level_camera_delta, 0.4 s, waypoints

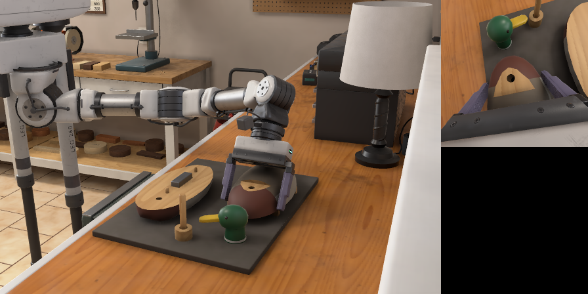R 61 446 960, -23 84 -50, -91 1 42, 108. Base. Camera 1508, 0 33 94, 100 1 0

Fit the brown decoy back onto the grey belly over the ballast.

R497486503488500477490 B500500500
